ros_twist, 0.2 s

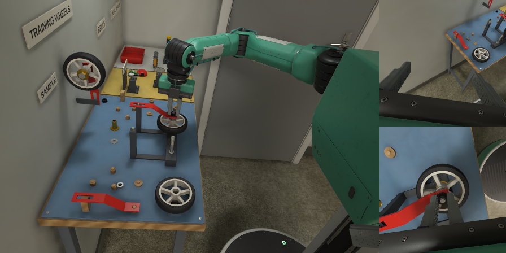R 519 -321 927, 0 0 -100, -99 17 0, 16. L 378 316 1208, 71 -39 -59, -59 -79 -18, 110. Base. Camera 552 392 1413, -11 -79 -61, -99 4 13

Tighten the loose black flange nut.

right_twist: {linear: {x: 0.000, y: 0.000, z: 0.000}, angular: {x: 0.00, y: 0.00, z: 0.00}}
right_gripper: {position: 0.000}
left_twist: {linear: {x: 0.000, y: 0.000, z: 0.000}, angular: {x: 0.00, y: 0.00, z: 0.00}}
left_gripper: {position: 0.110}
cmd_vel: {linear: {x: 0.000, y: 0.000}, angular: {z: 0.00}}
